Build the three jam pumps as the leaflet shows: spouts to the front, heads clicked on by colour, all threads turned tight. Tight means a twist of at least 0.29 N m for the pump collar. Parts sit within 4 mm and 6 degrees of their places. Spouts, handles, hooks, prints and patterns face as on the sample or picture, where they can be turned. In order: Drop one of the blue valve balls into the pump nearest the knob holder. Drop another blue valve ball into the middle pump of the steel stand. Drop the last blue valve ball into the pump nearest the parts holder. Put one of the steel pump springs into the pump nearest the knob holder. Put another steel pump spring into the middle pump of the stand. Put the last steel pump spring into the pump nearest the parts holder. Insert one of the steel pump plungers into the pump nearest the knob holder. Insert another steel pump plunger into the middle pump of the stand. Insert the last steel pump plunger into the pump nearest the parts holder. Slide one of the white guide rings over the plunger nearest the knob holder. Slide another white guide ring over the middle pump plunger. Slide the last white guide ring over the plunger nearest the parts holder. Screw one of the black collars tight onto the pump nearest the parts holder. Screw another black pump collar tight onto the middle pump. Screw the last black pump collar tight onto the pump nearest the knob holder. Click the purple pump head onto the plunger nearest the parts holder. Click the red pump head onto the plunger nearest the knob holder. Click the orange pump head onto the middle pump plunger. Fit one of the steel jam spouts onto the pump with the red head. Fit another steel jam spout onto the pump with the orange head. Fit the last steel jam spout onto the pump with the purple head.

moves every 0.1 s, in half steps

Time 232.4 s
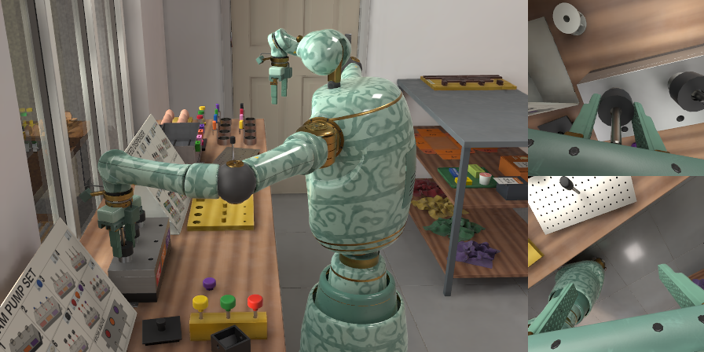C522 R514643794500600500533500594110e580615801 L414680567501600499552500585042e484625549

L500498500500608500500
L500498500500608500500
L500498500500610500500
L500498500500610500500
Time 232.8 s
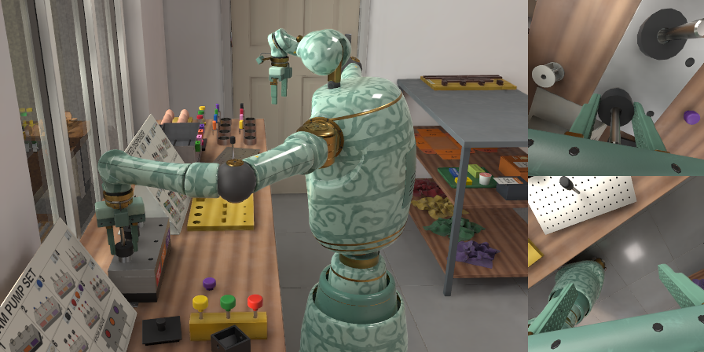C522 R514643794500600500533500594110e580615801 L414680567501600499598499519042e484624549

L500498500500610500500e500488500
L500498500500610500500
L500498503500604500500
L502498501500570500500
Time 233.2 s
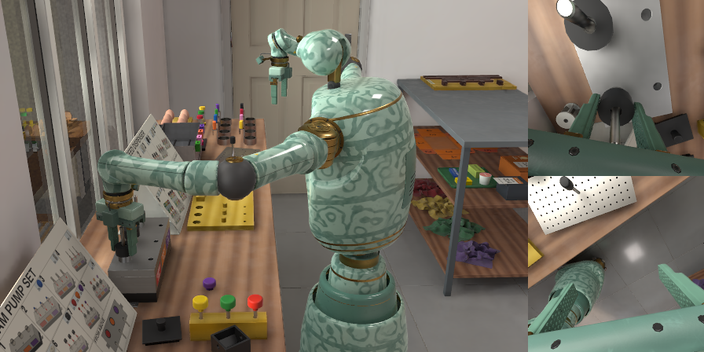C522 R514643794500600500533500594110e580615801 L414680567501600500585499447043e484623549

hold
hold
hold
L502498501500510500515
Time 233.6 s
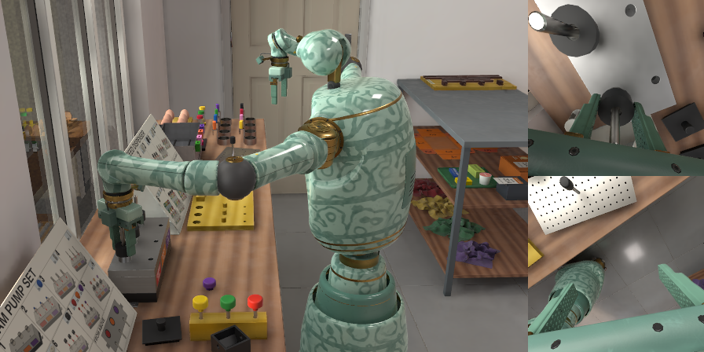C522 R514643794500600500533500594110e580615801 L414680567501600500580499440042e484623549

hold
hold
hold
L500496500
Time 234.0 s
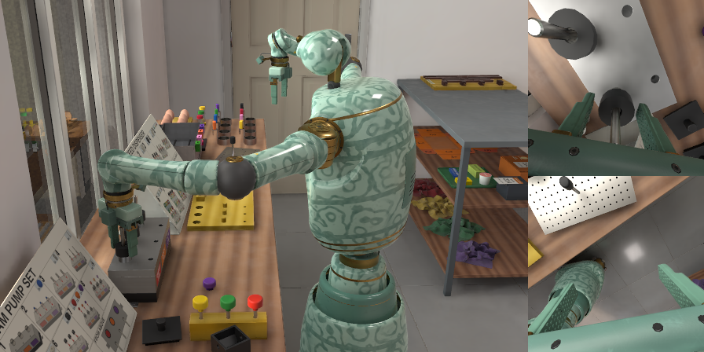C522 R514643794500600500533500594110e580615801 L414680567501600500577499437057e484622549

L500484500500502500500
L503468500500500500500
L506444499500488500500
L508426499500478500491
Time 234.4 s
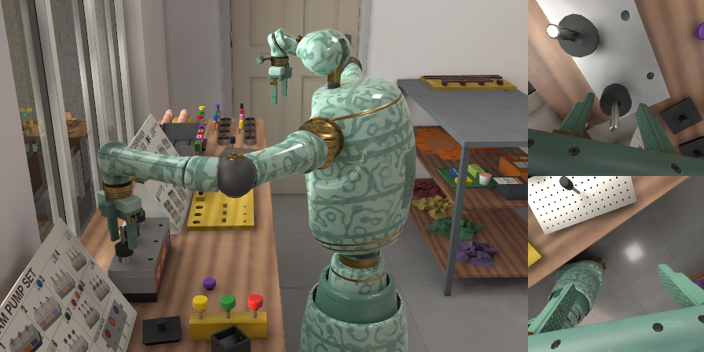C522 R514643794500600500533500594110e580615801 L415672567501600500579499439057e484621549

L519424502500474500500
L530436503500476500500
L543458502500478500500
L553482502498478499500
